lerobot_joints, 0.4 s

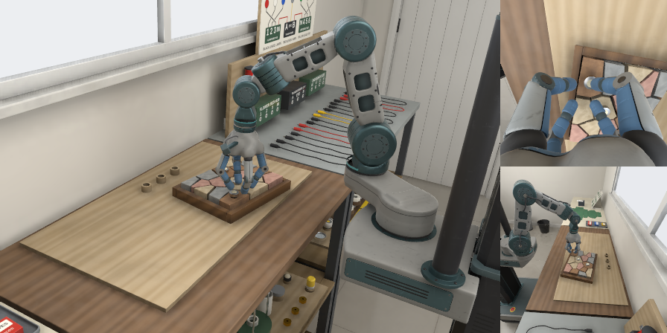R joints 35 -60 10 118 0 52 71, 493 51 98, 0 0 -100, 71 -71 0, 40, tips 0 -29 158, 29 0 157, 0 29 157, -28 0 157. Torso joints 566. Base. Camera -81 1128 719, 41 -81 -42, -88 -48 6
{"j1.pos": 34.5, "j2.pos": -60.2, "j3.pos": 10.5, "j4.pos": 117.8, "j5.pos": -0.5, "j6.pos": 51.7, "j7.pos": 70.9, "grip.pos": 25, "thumb_x.pos": 0.0, "thumb_y.pos": -29.2, "thumb_z.pos": 157.5, "index_x.pos": 29.4, "index_y.pos": 0.0, "index_z.pos": 157.1, "middle_x.pos": 0.0, "middle_y.pos": 29.3, "middle_z.pos": 157.1, "ring_x.pos": -28.3, "ring_y.pos": 0.0, "ring_z.pos": 157.0, "t1.pos": 565.7, "forward.pos": 0.0, "left.pos": 0.0, "turn_left.pos": 0.0}

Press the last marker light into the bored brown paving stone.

{"j1.pos": 35.1, "j2.pos": -60.6, "j3.pos": 9.8, "j4.pos": 119.1, "j5.pos": -0.5, "j6.pos": 51.2, "j7.pos": 70.7, "grip.pos": 24, "thumb_x.pos": 0.0, "thumb_y.pos": -29.1, "thumb_z.pos": 157.6, "index_x.pos": 29.5, "index_y.pos": 0.0, "index_z.pos": 157.0, "middle_x.pos": 0.0, "middle_y.pos": 29.4, "middle_z.pos": 157.1, "ring_x.pos": -28.4, "ring_y.pos": 0.0, "ring_z.pos": 156.9, "t1.pos": 565.7, "forward.pos": 0.0, "left.pos": 0.0, "turn_left.pos": 0.0}
